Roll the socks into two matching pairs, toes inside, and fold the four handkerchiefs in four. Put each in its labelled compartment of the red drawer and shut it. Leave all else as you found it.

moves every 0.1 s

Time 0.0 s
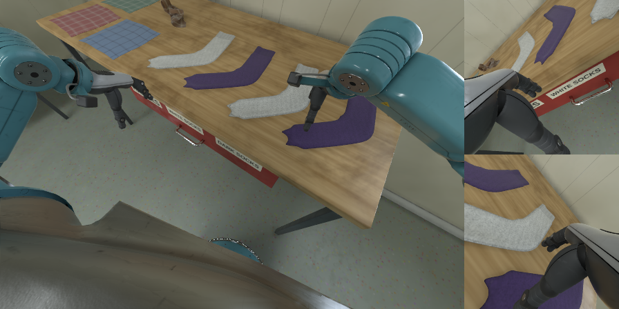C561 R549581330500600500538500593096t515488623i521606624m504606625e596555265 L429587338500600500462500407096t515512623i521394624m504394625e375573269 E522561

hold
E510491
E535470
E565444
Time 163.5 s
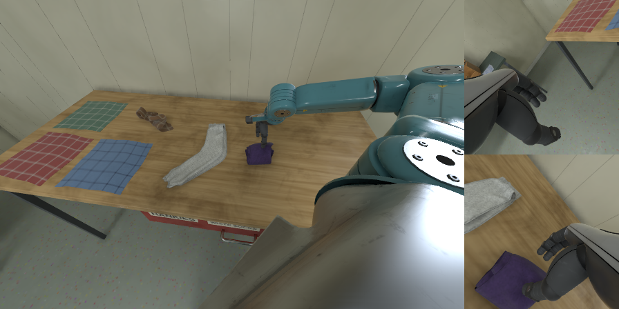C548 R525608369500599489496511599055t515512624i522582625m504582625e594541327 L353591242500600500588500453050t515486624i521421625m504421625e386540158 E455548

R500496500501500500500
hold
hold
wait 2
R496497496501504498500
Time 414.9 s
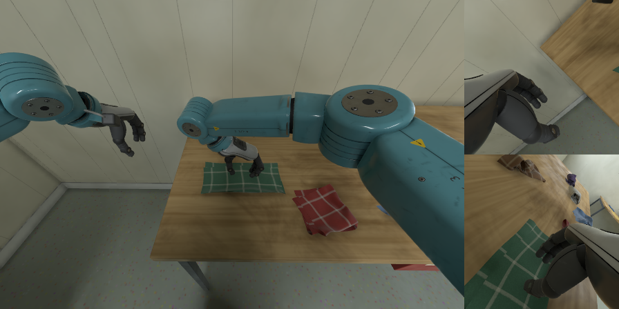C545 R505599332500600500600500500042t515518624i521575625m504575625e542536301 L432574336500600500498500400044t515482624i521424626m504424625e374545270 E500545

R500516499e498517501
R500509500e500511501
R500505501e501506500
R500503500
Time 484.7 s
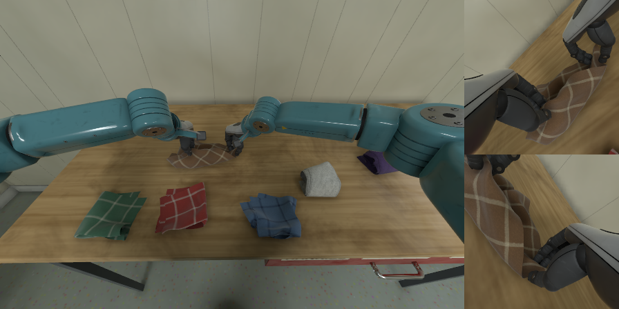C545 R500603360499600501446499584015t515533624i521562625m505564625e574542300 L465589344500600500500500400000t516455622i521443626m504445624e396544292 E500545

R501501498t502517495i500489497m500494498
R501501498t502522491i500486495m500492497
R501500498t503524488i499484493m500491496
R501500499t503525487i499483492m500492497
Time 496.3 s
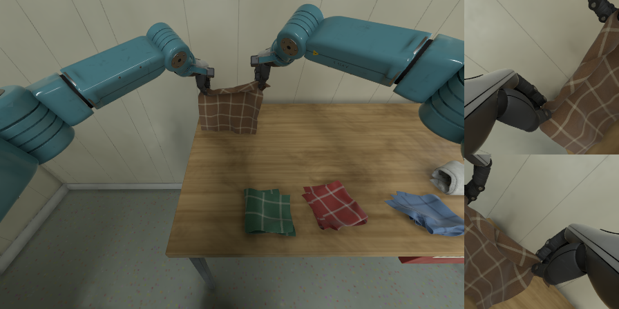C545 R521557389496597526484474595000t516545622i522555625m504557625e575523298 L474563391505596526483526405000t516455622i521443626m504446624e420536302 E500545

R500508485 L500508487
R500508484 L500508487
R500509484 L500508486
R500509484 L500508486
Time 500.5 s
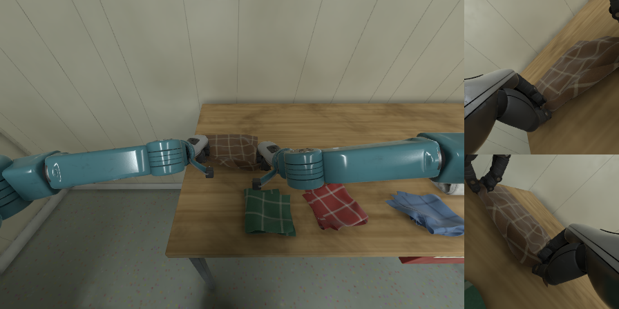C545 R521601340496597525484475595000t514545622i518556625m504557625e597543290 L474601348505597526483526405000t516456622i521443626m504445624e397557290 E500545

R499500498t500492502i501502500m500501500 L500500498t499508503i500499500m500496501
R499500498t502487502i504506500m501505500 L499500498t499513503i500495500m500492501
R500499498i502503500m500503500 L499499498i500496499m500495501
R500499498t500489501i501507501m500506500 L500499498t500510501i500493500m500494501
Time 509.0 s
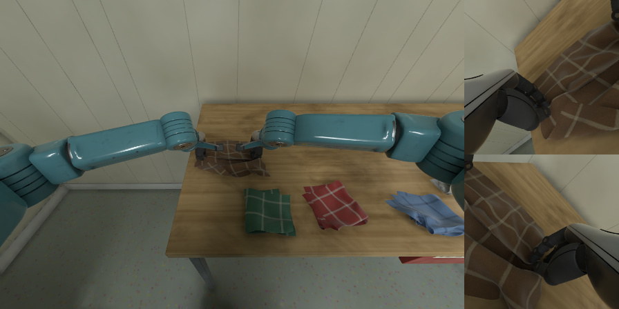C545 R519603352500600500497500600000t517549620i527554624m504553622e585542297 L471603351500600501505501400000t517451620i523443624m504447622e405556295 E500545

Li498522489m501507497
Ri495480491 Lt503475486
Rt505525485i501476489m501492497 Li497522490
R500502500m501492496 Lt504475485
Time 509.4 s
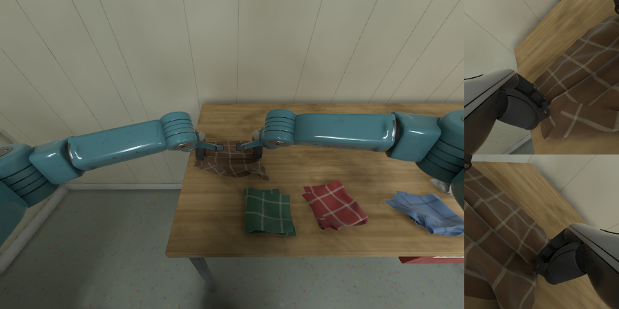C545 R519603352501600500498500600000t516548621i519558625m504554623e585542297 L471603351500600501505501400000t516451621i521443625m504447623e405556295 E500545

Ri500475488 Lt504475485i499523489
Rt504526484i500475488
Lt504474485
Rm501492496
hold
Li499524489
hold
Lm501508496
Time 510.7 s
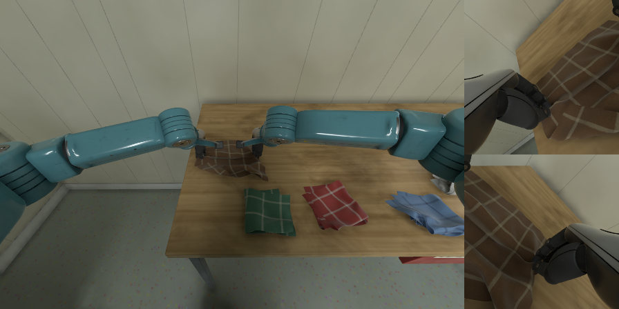C545 R519600352500600502498498600000t517548621i522557625m504553623e586541297 L471600351500600502504502400000t516452621i522444625m504447623e405555295 E500545

R499481503 L499479504t504473484
R499480505502500500500 L499479505502501500500
R499479505502500500500 L498479505502501500500e498487501
R498478505502500500500 L498477506503500500500
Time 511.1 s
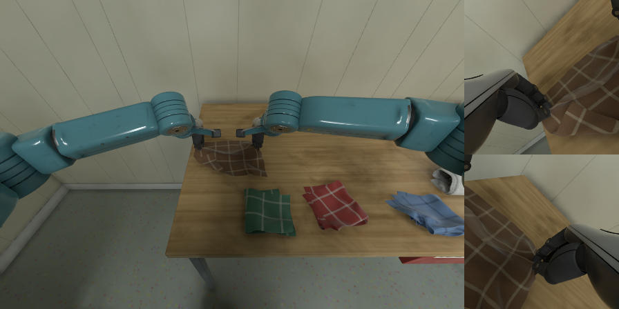C545 R518591354500600504498496600000t517548621i522557625m504553623e586537296 L470591353500600505503505400000t516452621i522445625m504447623e404551295 E500545

R498477507503500500500 L497476507503500500500
R496477508504500500500 L495476509504501500500
R494476510504501500500 L493476511504501500500
R493476511505501500500 L492476512505501500500
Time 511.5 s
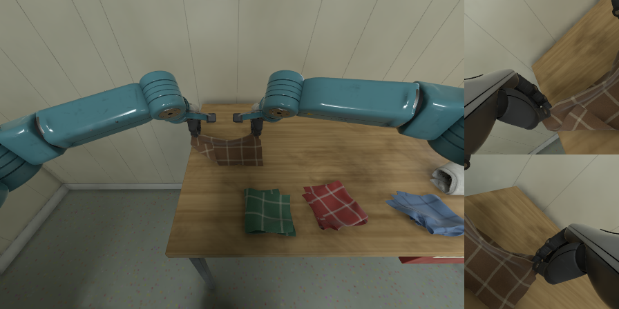C545 R516581358500600510498490600000t517548621i522557625m504553623e584533297 L468581357500599510502510401000t515452621i522445625m504447623e403546296 E500545

R492477512505501500500 L491478514505501500500
R491480514505501500500 L491480515505500500500
R490483514505500500500 L491483516505500500500
R491485515505500500500 L490486517505501500500
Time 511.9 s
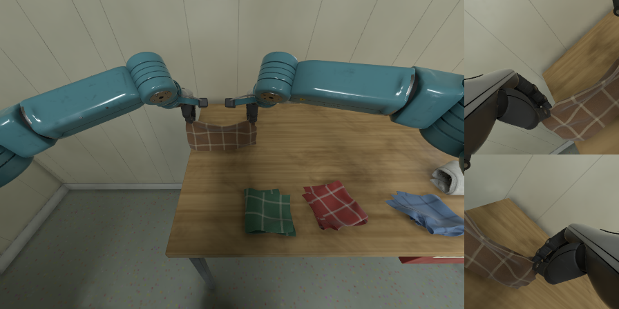C545 R513573364500599517499483599000t517548621i522557625m504553623e580529298 L464572364500598517501517402000t515452622i522445625m504447623e402543295 E500545

R492488516505501500500 L491488518505501500500e497493499
R492490518505501500500 L491490518505501500500
R492491518505501500500 L491492518505500500500
R492493518505500500500 L491493518505500500500
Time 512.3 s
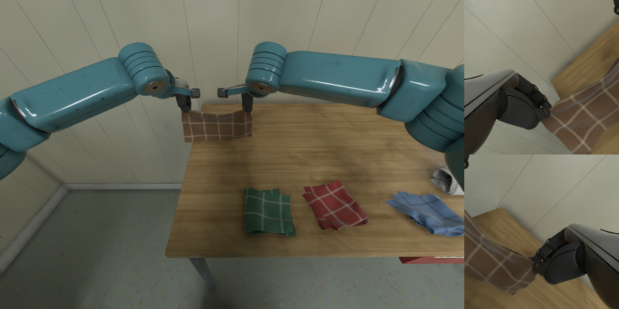C545 R509568372500597524500476597000t517548621i522557625m504553623e574528299 L460568372500597524500524403000t515452622i522445625m504447623e401541295 E500545

R492494517505500500500 L492495518505501500500
R493496516504501501500 L492496517504501500500
R494498514504501501500 L493498515503500500500
R496499509 L496499509502500500500
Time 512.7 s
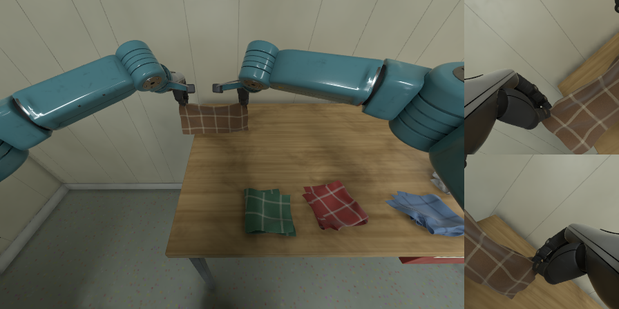C545 R507566379500596529501471596000t517548621i522557625m504553623e569528301 L457567379500596529500529404000t515452622i522445625m504447623e402541295 E500545

hold
hold
L500500500
hold
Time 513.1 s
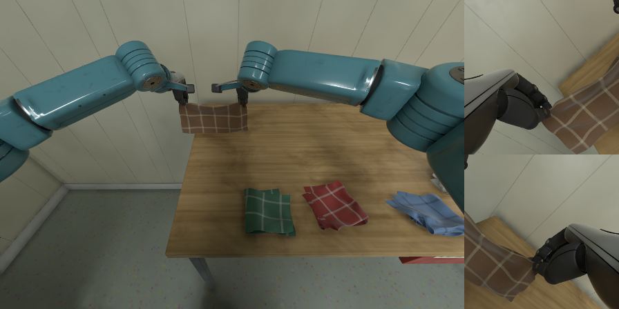C545 R506566379500596529501471596000t517548621i522557625m504553623e568529301 L457566379500596529499529404000t515452622i522445625m504447623e402541295 E500545

hold
L501500500
hold
hold
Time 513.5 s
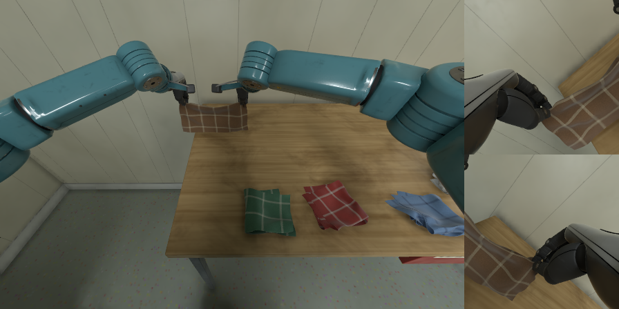C545 R506566379500596529501471596000t517548621i522557625m504553623e568529301 L457567379500596529499529404000t515452622i522445625m504447623e402541295 E500545

hold
hold
hold
hold
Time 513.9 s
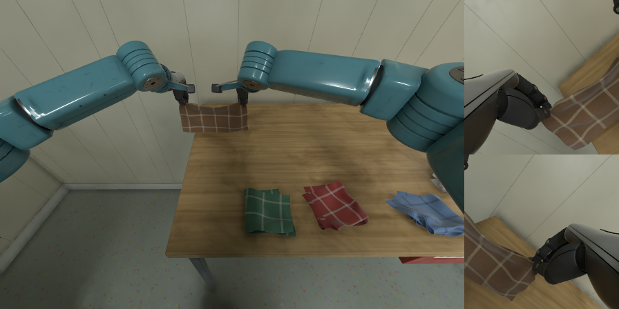C545 R506566379500596529501471596000t517548621i522557625m504553623e568529301 L457567379500596529499529404000t515452622i522445625m504447623e402541295 E500545

hold
hold
hold
hold
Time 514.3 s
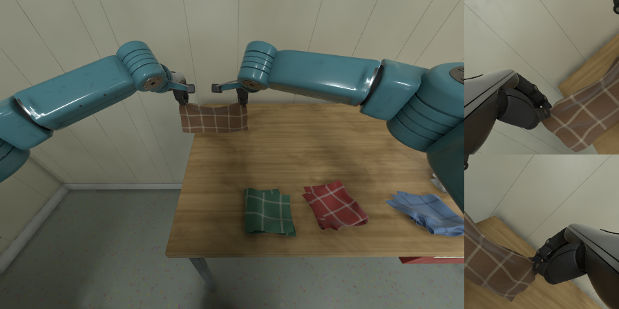C545 R506566379500596529501471596000t517548621i522557625m504553623e568529301 L457566379500596529499529404000t515452622i522445625m504447623e402541295 E500545

hold
R501504499 L499504499
R501508497 L499508497
R501510496 L498510495501500500500
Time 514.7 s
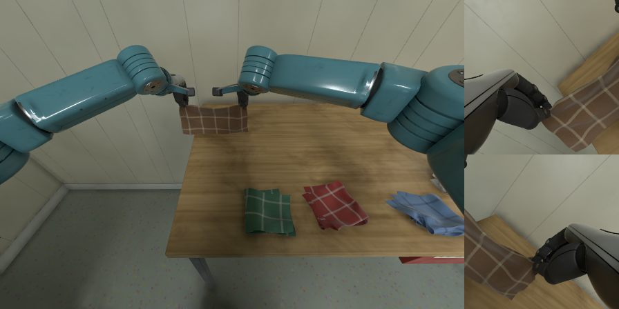C545 R507569378500596529501471596000t517548621i522557625m504553623e569529301 L457569379500596529499529404000t515452622i522445625m504447623e401542295 E500545

R501510495501500500500 L498511494
R501511494 L498511494
R502511493 L499510494
R503510492 L498510493
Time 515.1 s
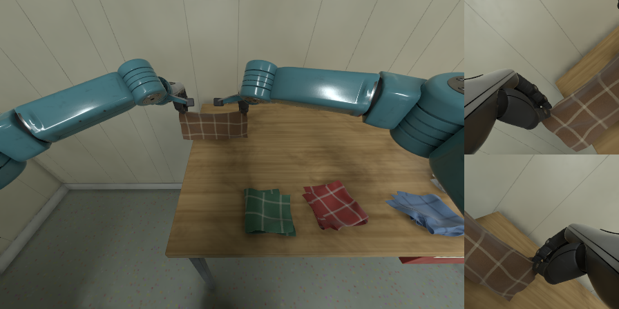C545 R507573375500595530501470595000t517548621i522557625m504553623e571531301 L456573376500595530499530405000t515452622i522445625m504447623e399545293 E500545

R502509491 L498509491501500500500
R502508490 L499508490
R502507489 L499508489e494500496
R501506488 L499507488499500500500
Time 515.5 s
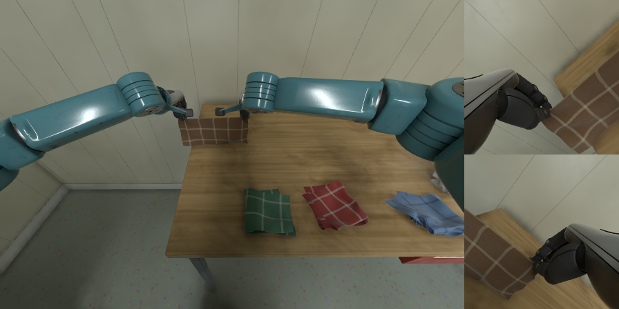C545 R508576371500595530501470595000t517548621i523557625m504553623e574533300 L456577372500595531499531405000t515452622i522445625m504447623e396547291 E500545

R500506486 L500505486
R500506485499500499500 L500506484499500500500
R500506484 L500506484
R499506484 L500506484499500500500
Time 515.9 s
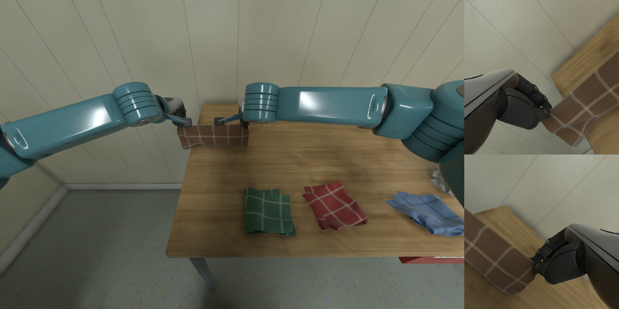C545 R508579364501595530501470595000t517548621i523557625m504553623e576533300 L456579365500595530499530405000t515452622i522445625m504447623e393548289 E500545

R499507484499500500500 L500507484
R500508485 L500508485499500500500
R500509485 L500508486
R500509486499500500500 L500509486499500500500
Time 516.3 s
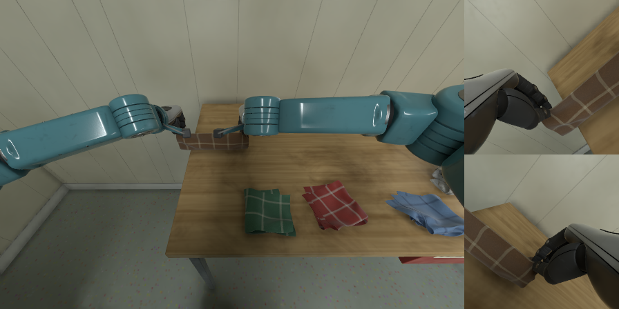C545 R507582358500596529501471596000t517548621i523557625m504553623e577534299 L456582359501596529499529404000t515452622i522445625m504447623e390550287 E500545

R500509486 L500509485
R500509486 L500509485499500500500
R500510486499500500500 L500510486
R500510486 L500511487
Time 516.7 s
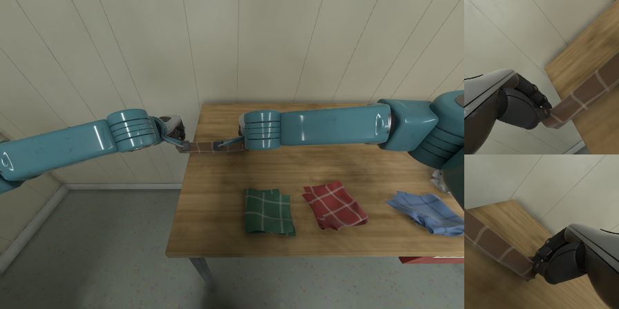C545 R507586352500596528501472596000t517548621i523557625m504553623e579536299 L456586352501596528499528404000t515452622i522445625m504447623e388552285 E500545

R500510487 L500510487499500500500e496502496
R500511487499500500500 L500510487e497501497
R500511487 L500510488499500501500
R500511489 L500512488
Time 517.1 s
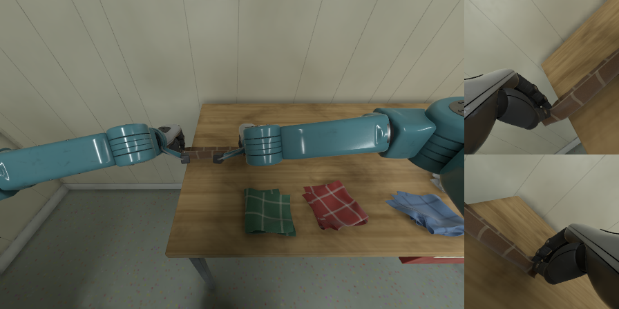C545 R507591346500596527501473596000t517548621i523557625m504553623e579539299 L456591347500596527499527404000t515452622i522445625m504447623e387553283 E500545

R500511489 L500511489499500500500
R500511489499500500500 L500510489
R500510489 L500511489
R501510490 L500511490499500500500
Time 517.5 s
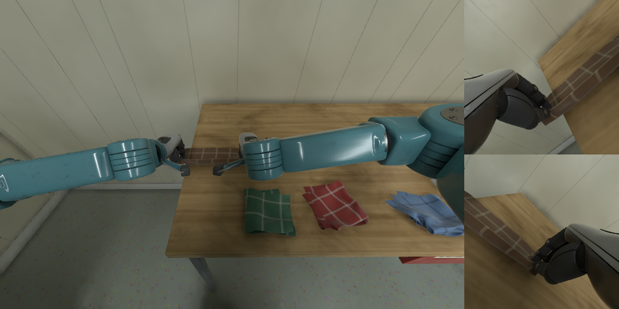C545 R507595342500596526501474596000t517548621i523557625m504553623e579541299 L456595342500596527499527404000t515452622i522445625m504447623e386556282 E500545

R500510490499500500500 L500509490
R500509490 L500509490
R500508490 L499508490
R500507491 L500507491
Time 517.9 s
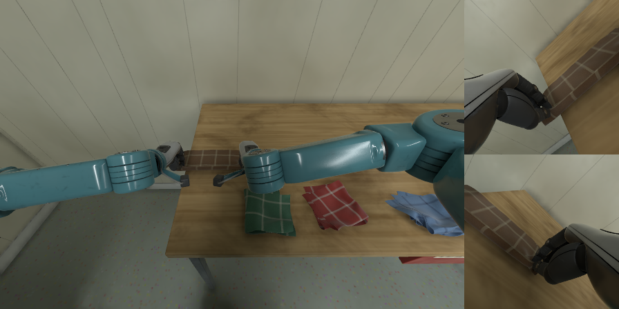C545 R507599337500597526501474597000t517548621i523557625m504553623e579543299 L456599338500597526499526403000t515452622i522445625m504447623e385558280 E500545

R500507491 L500507491
R500506492 L500506492
R500505493 L500506493
R500504496 L500504496
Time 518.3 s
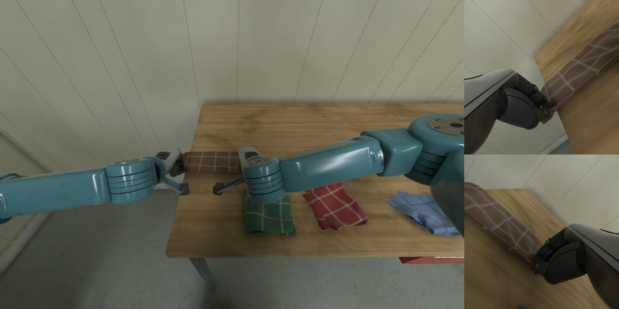C545 R507601334500597526501474597000t517548621i523557625m504553623e579545299 L456601335500597526499526403000t515452622i522445625m504447623e384559279 E500545

R500502498 L500502498m500509496
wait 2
Lt505472483
hold
Rt503526485i497476489 Lt505473484
R500499499t501517492i497482493m500495498 L500500499t503482491i498516493m501505498
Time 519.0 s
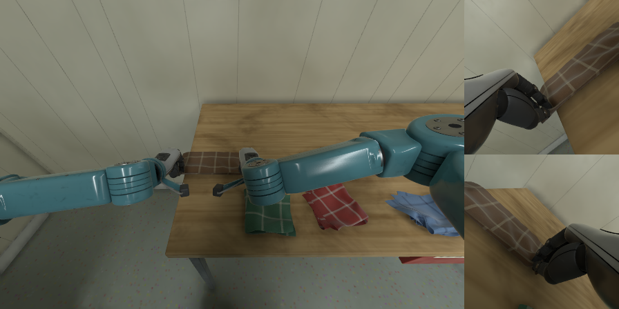C545 R507602334500597526501474597000t517548621i522557625m504553623e579545299 L456602335500597526499526403000t515452622i522445625m503447623e384560279 E500545

R500499498t499499500i498494498m500502501 L500499498t501500499i499504498m501498500
Rt499487503i500502500m500506502 L500499497t500512503i499497501m501494502
R500500498t499486503 Lt500513503
R500500497t499483503i500505500m500509502 L500500498t501516502i499493500m501491501
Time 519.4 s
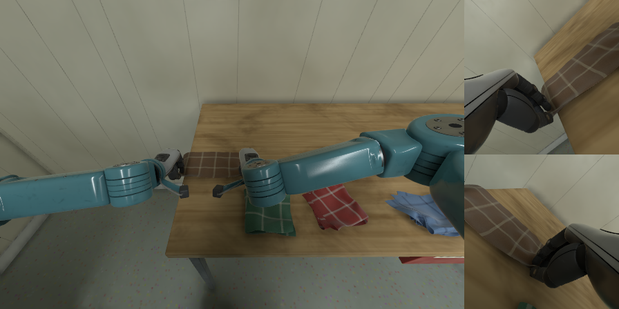C545 R507601333500597526501474597007t515537624i521559625m504558625e579545299 L456601334500597526499526403006t515463624i521442626m504442625e384560279 E500545

R500499497t499492501i500503500m500504500 L500500498t500507501i500497500m500497500
R500499498t500494500i500505500m500505500 L500499497t500506500i500494500m500495500
R500499498t500498500 Lt500502500
Li500497500
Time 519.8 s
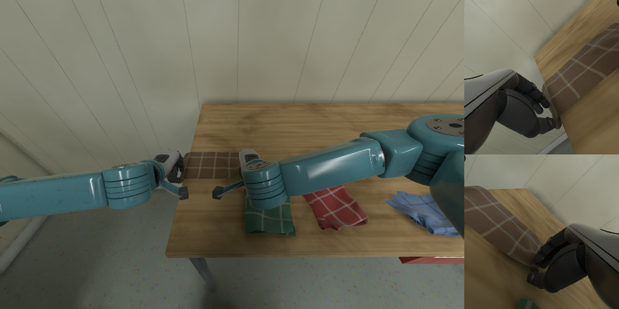C545 R507601332500597526501474597019t515529624i521564625m504564625e579545299 L456601333500597526499526403019t515470624i521436625m504436625e384560278 E500545

Rt500498500i500502500m500503500 L500500499t500502500i500498500m500498500e500496501
R500500499499500500500i500502500m500502500 L500500497499500500500m500498500
R500499498498500500500t500498500i500503500m500502500 L500499494498500500500t500503500i500498500m500497500
R500499497498500500500t500498500m500502500 L500499493498500500500i500498500
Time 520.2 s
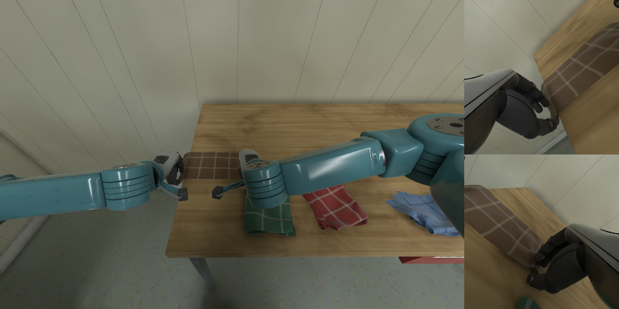C545 R507601331500597524501476597024t515528624i521567625m504566626e579545299 L456601331500597524499524403024t515473624i521434625m504434625e383559278 E500545

R500498497498500500500t500497500i500503500m500503500 L500498494498500500500t500503500i500497500m500498500
R500499497498500500500t500497500 L500498494497500500500t500503500i500497500m500497500
R500497498497500500500t500497500i500502500m500502500 L500497494497500500500
R500491498496500500500t500497500i500502500m500502500 L500491496497500500500t500503500i500497500m500497500
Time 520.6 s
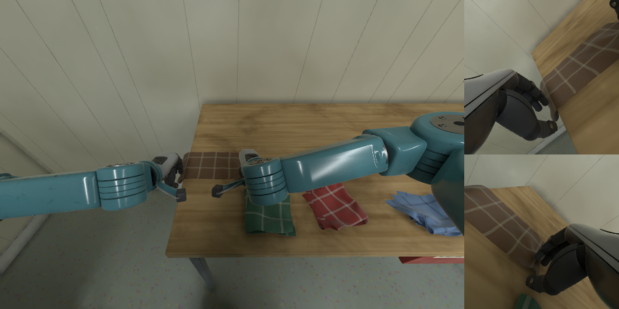C545 R507600330500598520501480598030t515524624i521569625m504569626e579544299 L456600328500598520499520402030t515476624i521431625m504431625e383558278 E500545

R500485499496500500500i500503500m500503500 L500485498496500500500
R500483499495500500500t500497500m500503500 L500483499495500500500t500503500i500497500m500497500
R501484499495500500500i500502500 L500484499496501500500
R503488501496499500500 L496490501499504500500
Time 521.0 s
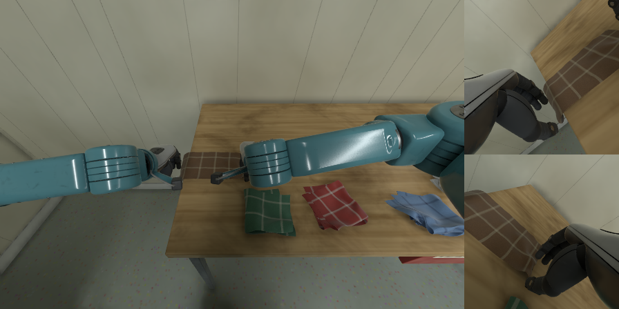C545 R507593329500599514501486599036t515522624i521572625m504572626e580540299 L456593328501599515498515401036t515478624i521428625m504428625e383554280 E500545

R506493503497499501500i500501500m500501500 L492497503501508499500t500502500i500499500m500499500
R507495504497499502500 L489500504503511498500
R508495505496498502500t500499500i500501500m500501500 L489500504504512498500i500499500m500499500
R509494505496498502500i500501500 L489500504504513498500
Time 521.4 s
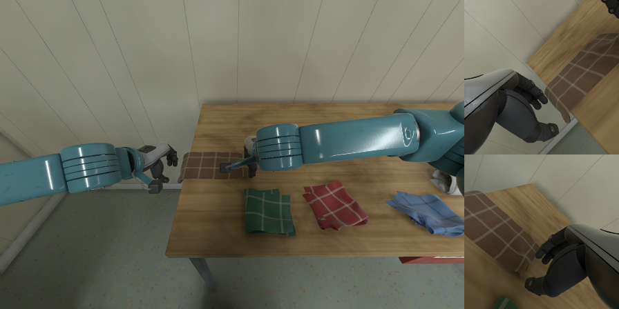C545 R511591331497600508499492600037t515521624i521573625m504573626e585538297 L451593329505598519482519403038t515480624i521427625m504427625e376552272 E500545

R510494506496498503500t500498500i500501500m500501500 L488501505504513498500t501501500i500499500m500499500
R511494506496498503500i500501500 L488501505505514497500i500499500m500499500
R511494506495498502500i500501500m500501500 L488500505505515497500t500502500i500498500m500498500
R510493506495498502500i500501500 L488501505505516497500m500499500
